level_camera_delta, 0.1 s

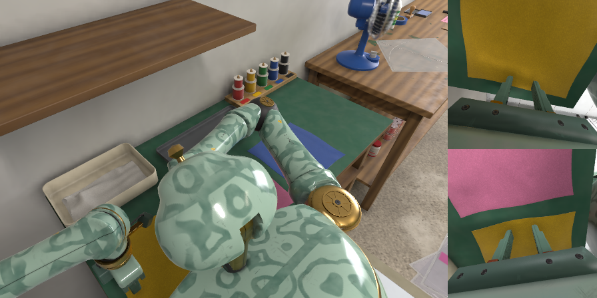R -71 649 393, 1 100 0, 69 -1 -73, 40. L -212 654 265, 0 100 1, 68 1 -73, 40. Base. Camera 1480, 0 69 72, 100 0 0

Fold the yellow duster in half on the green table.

R500504499 L500503500 B500500500
